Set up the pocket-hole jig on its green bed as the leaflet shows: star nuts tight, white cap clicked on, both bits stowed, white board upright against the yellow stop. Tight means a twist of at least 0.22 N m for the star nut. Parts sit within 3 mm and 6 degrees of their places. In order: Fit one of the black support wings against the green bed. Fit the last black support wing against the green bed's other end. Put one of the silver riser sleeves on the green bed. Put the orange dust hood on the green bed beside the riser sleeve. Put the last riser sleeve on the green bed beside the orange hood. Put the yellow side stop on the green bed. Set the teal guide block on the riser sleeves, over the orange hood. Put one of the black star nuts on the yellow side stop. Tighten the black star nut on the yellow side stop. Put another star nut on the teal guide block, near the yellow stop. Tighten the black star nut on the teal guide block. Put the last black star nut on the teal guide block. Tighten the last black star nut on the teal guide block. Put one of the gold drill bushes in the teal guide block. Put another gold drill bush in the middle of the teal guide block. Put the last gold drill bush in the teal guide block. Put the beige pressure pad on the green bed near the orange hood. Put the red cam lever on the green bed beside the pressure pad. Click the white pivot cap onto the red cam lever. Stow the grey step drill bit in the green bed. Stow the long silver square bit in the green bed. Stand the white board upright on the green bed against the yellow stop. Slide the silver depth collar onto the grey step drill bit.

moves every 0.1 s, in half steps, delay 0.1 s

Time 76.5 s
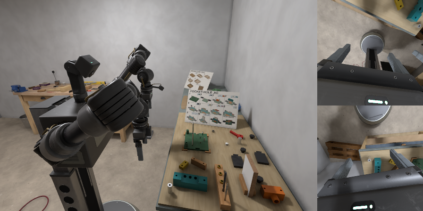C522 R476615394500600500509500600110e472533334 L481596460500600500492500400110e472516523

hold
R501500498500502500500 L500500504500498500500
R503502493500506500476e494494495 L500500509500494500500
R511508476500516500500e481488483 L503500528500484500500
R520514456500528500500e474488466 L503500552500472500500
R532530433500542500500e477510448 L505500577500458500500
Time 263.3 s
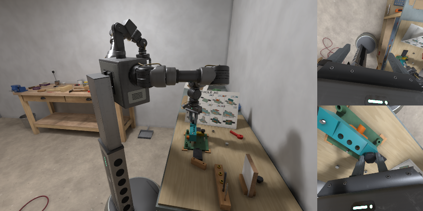C522 R558638500500600500440500580032e578545448 L468554601500600500594500465110e412478631

hold
R500500500500470500511
R500500500500436500500
R500500500500402500500
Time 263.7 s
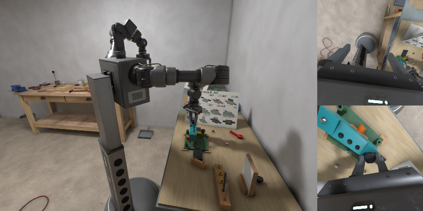C522 R558638500500600500422500562043e578545448 L468554601500600500594500465110e412478631

R500500500500384500500e500488504
R500500500500374500500
R500500500500372500500
R500500500500370500500
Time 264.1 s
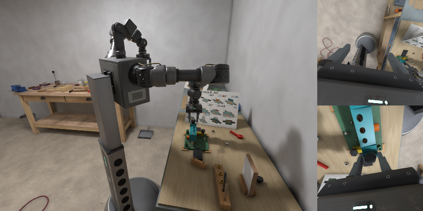C522 R558638500500600500400500497043e578543449 L468554601500600500594500465110e412478631

R500500500500370500500e500490504 Le500500500
R500500500500370500500
R500500500501370498500
R500500500501372498500e503492503
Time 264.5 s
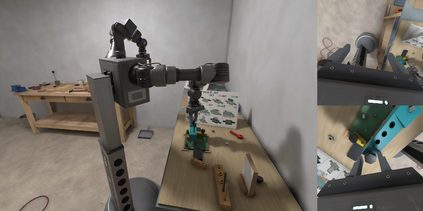C522 R558638500500600500436500423043e578542449 L468554601500600500594500465110e412478631

R500500500500370500500
R500500500500370500500
R500500500500370500500e501490503
R500500500500370500500
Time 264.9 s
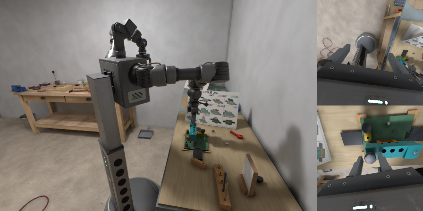C522 R558639500500600500525500403043e578540450 L468554601500600500594500465110e412478631

R500498500500370500500
R500498500500370500500e500490504
R498500499500370500500
R498500499500370500500
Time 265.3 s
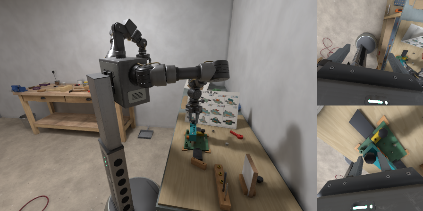C522 R558638500500600500584500446043e578538451 L468554601500600500594500465110e412478631

R500500500502372501500e500490500
R500500500502370501500
R500500500500370500500
R500500500500370500500e500490504
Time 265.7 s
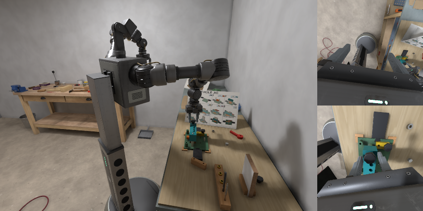C522 R558639500500600500596500527043e578537452 L468554601500600500594500465110e412477631

R500498500500370500500
R500500500500370500500
R500500500500374500500e500486504
R500500500500386500500
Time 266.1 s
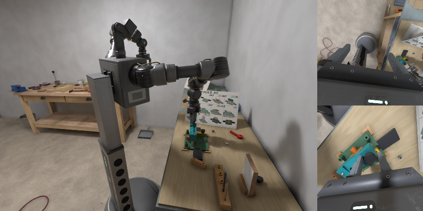C522 R558639500500600500545500589043e578535453 L468554601500600500594500465110e412478631

R500500500500406500460
R498500499500444500460
R500500500500482500462
R500500500502526501500
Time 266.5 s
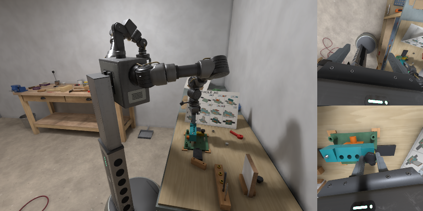C522 R558639500500600500504500600032e578534454 L468554601500600500594500465110e412478631

R500500500502562501500
R500500500500596500500
R500500500500616500500e501508494
R500500500500628500500
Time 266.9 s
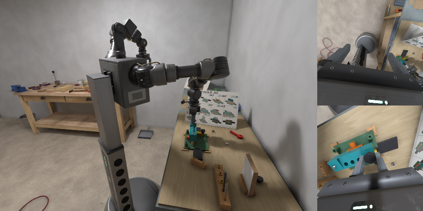C522 R558639500500600500554500584032e578536453 L468554601500600500594500465110e412478631

R499500502500630500500e501506494
R499500502500630500500
R499500502500630500500
R499500502500630500500e501504498
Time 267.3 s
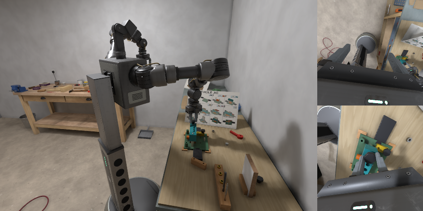C522 R558639500500600500599500516032e578538452 L468554601500600500594500465110e412478630

R500500500500630500500
R502500501500628500500
R502500501500628500500
R502500501500630500500e500508496 Le500502500
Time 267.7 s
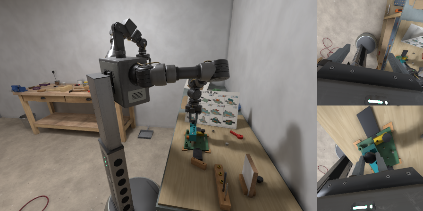C522 R558639500500600500578500437032e578539451 L468554601500600500594500465110e412477631

R502500501500632500500
R502500501500632500500
R502500501500630500500e500506496 Le498500499
R502500501500628500500
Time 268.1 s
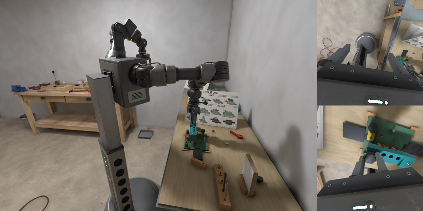C522 R558639500500600500504500400032e578541450 L468554601500600500594500465110e412478631

R502500501500630500500
R502500501500630500500
R502500501500630500500e501504498
R502500501500630500500
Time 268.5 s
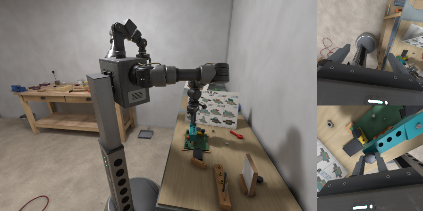C522 R558639500500600500421500438032e578542450 L468554601500600500594500465110e412478631

R500500500500630500500
R500500500500630500500
R500500500500628500500e500508496
R500500500500630500500
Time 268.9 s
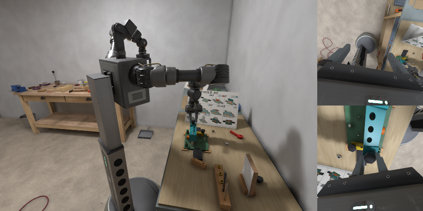C522 R558639500500600500400500508032e578544449 L469554601500600500594500465110e412478631

R500500500500626500500
R500500500500614500500e500504500
R500500500500592500500
R500500500500558500500
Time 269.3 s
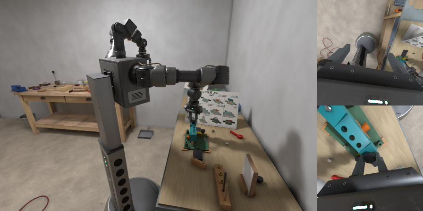C522 R558639500500600500436500577032e578545449 L468554601500600500594500465110e412478631

hold
hold
hold
R500500500500470500511
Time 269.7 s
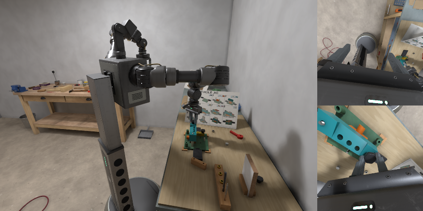C522 R558639500500600500440500580032e578545448 L468554601500600500594500465110e412478631

R500500500500436500500
R500498500500402500500e500492500
R500498500500384500500
R500498500500374500500
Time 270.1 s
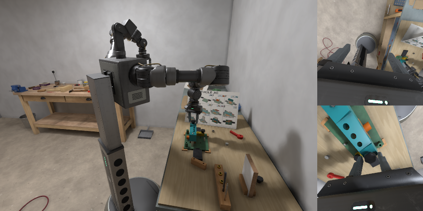C522 R558639500500600500404500528043e578544449 L468554601500600500594500465110e412477631

R498502499500372500500e501490503
R500500500500372500500
R500500500500370500500
R500498500500372500500
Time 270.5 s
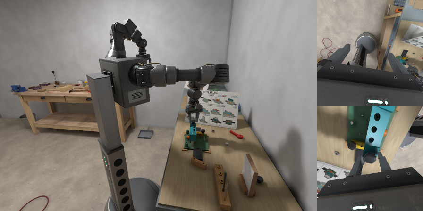C522 R558639500500600500410500456043e578543449 L468554601500600500594500465110e412477631

R500500500500372500500e502488505
R500500500500370500500
R500500500500368500500
R500498500500370500500
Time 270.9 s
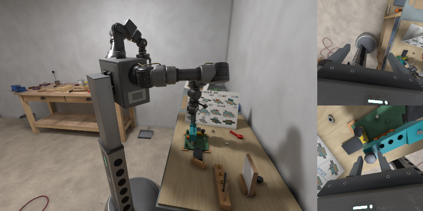C522 R558639500500600500473500404043e578541450 L468554601500600500594500465110e412478631

R500498500502372501500e501488503 Le500498500
R500500500502372501500
R500500500501372498500
R498500499501370498500
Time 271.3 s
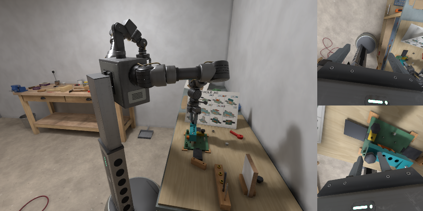C522 R558639500500600500553500415043e578540451 L468554601500600500594500465110e412478631

R500500500500370500500e501490503
R500500500500370500500
R500500500500370500500
R500500500500372500500e500490504
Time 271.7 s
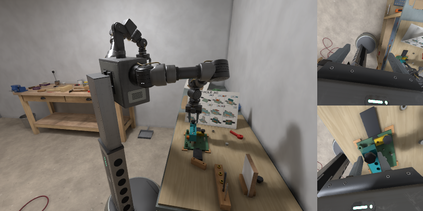C522 R558639500500600500599500485043e578538452 L468554601500600500594500465110e412477631

R500500500500372500500
R500500500500370500500
R498498499500368500500e499488506
R500498500500370500500
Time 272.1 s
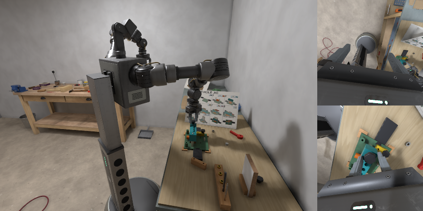C522 R558639500500600500577500563043e578536453 L468554601500600500594500465110e412477631

R500500500500374500500
R500500500500388500500e499490506
R500500500500408500460
R500500500500444500460
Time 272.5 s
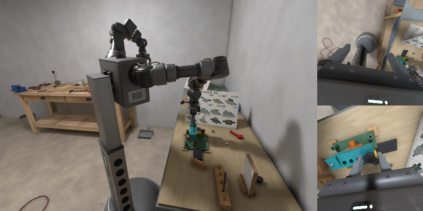C522 R558639500500600500509500600040e578534454 L468554601500600500594500465110e412477631

R500500500500482500460
R500500500502528501466
R500500500502564501500
R500500500500596500500
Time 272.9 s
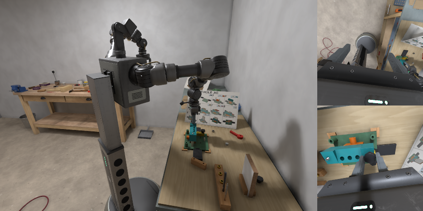C522 R558639500500600500522500598032e578535453 L468554601500600500594500465110e412477631

R500500500500618500500e501506494
R500500500500628500500
R499500502500632500500
R499500502500632500500e501506492
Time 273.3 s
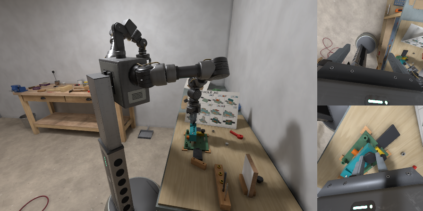C522 R558639500500600500585500553032e578537452 L468554601500600500594500465110e412478631

R499500502500632500500
R499500502500630500500
R499500502500632500500
R501500503500632500500e499508493
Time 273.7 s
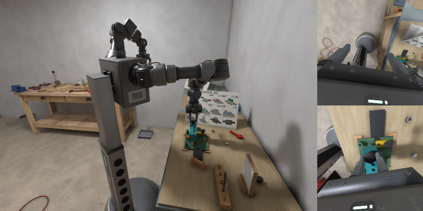C522 R558639500500600500592500460032e578539451 L469554601500600500594500465110e412477631

R502500501500628500500
R502500501500598500500
R502500501500570500500
R502500501500550500500e500498500 Le500502500
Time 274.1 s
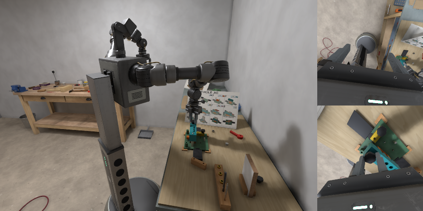C522 R558639500500600500553500415032e578540451 L468554601500600500594500465110e412477631

R502500501500546500500
R502500501500544500500
R502500501500548500500
R502500501500574500500
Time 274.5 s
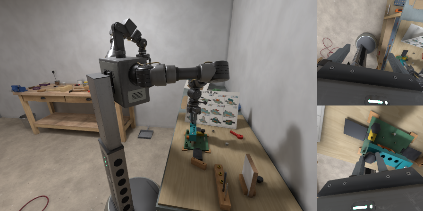C522 R558639500500600500525500403032e578540450 L468554601500600500594500465110e412477631

R502500501500604500500
R502500501500626500500e502504496
R502500501500630500500
R502500501500630500500
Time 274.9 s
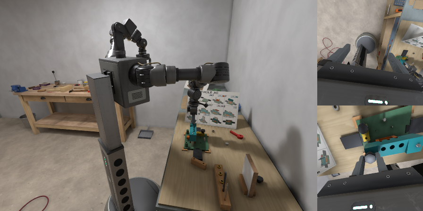C522 R558639500500600500458500409032e578541450 L468554601500600500594500465110e412478631

R502500501500630500500
R502500501500614500500e499506502
R500500500500594500500
R500500500500558500500
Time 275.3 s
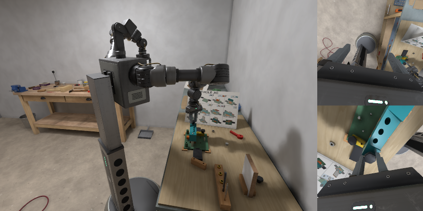C522 R558639500500600500407500463032e578543449 L468554601500600500594500465110e412478631

hold
hold
hold
R500500500500522500500
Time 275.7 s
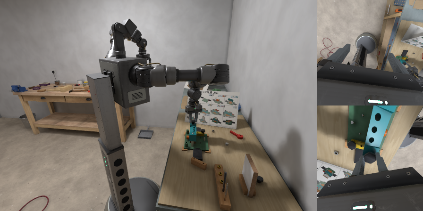C522 R558639500500600501404500474032e578543449 L468554601500600500594500465110e412478631

R500500500500544500500
R500500500499556502500
R500500500499556502500
R500500500500552500500
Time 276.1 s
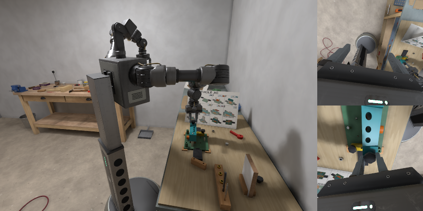C522 R558639500500600500400500509032e578544449 L468554601500600500594500465110e412478631

R500500500500548500500e500500500
R500500500499542502500
R500500500499536502500
R500500500500534500500
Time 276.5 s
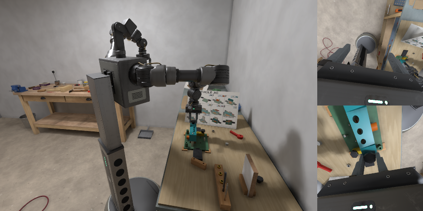C522 R558639500500600500405500533032e578544449 L468554601500600500594500465110e412477631

R500500500500534500500
R500500500500534500500
R500500500500534500500
R500500500500534500500
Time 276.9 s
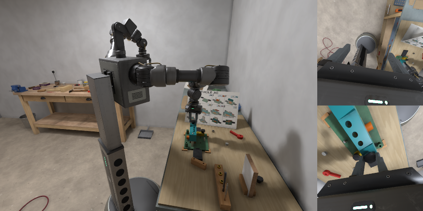C522 R558639500500600500415500553032e578545449 L468554601500600500594500465110e412477631

R500500500500532500500e501498498
R500500500500532500500
R500500500500534500500
R500500500500534500500
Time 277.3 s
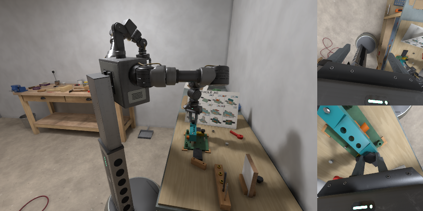C522 R558639500500600500430500572032e578545448 L468554601500600500594500465110e412478631

R500500500500532500500
R500500500500522500500
hold
hold
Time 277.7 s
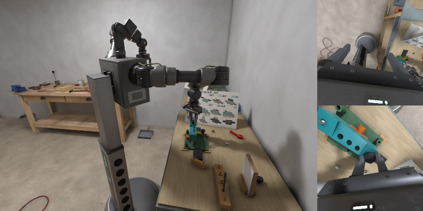C522 R558639500500600500440500580032e578546448 L468554601500600500594500465110e412478631

hold
R500500500500470500511
R500500500500436500500e501490503
R500500500500400500500
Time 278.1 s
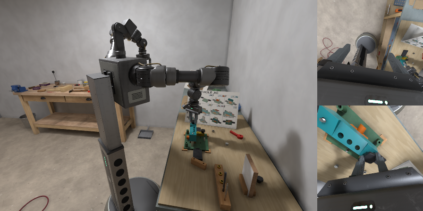C522 R558639500500600500427500568043e578545448 L468554601500600500594500465110e412478631

R500500500500380500500
R500498500500370500500
R500500500500368500500e500488504
R500500500500370500500
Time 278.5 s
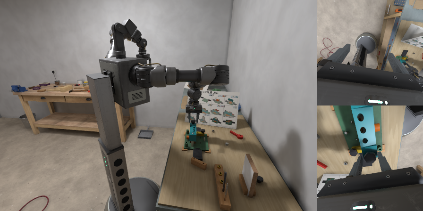C522 R558639500500600500400500494043e578544449 L468554601500600500594500465110e412478631

R500500500500368500500
R500498500500368500500
R500498500500366500500e501490503 Le500498500
R500500500500368500500
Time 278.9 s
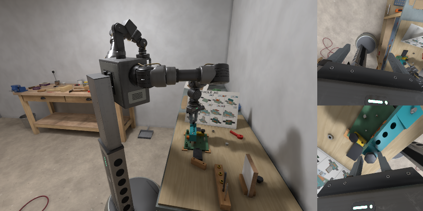C522 R558639500500600500439500421043e578542450 L468554601500600500594500465110e412478631

R500500500500368500500e502488505
R500502500500368500500
R500500500502368501500
R500500500502368501500e501488503 Le500500500
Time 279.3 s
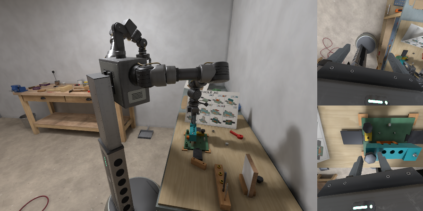C522 R558639500499600500531500405043e578541450 L468554602500600500594500465110e412477631

R500498500500368500500
R500498500501368498500
R498500499500368500500
R500500500502368501500e500488500
